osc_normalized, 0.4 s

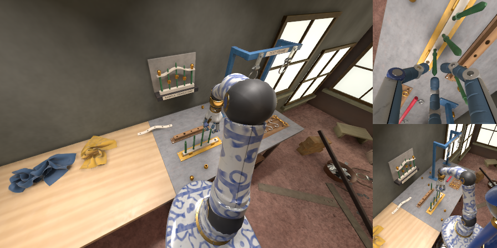R 461 -134 170, 0 -1 -100, 98 20 0, 25, tips 0 -21 147, 18 10 147, -17 10 147. Base. Camera 18 132 728, 67 -17 -72, -24 -97 0

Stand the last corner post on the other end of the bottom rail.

[0.431, -0.079, 0.098, 0.000, 0.000, 0.000, 0.61, 0.000, 0.000, 0.000, 0.000, 0.000, 0.000, 0.000, 0.000, 0.000, 0.000, 0.000, 0.000]
